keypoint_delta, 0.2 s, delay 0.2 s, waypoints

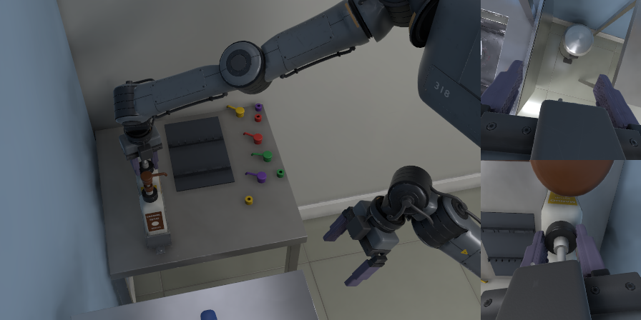R -245 1274 998, 0 100 0, -91 0 -42, 39. L 202 1059 603, -47 87 -16, -31 0 95, 94. Base. Camera 2243, 0 78 62, 100 0 0

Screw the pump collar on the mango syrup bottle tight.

R500500500508501504489500495 L500500500 B500500500
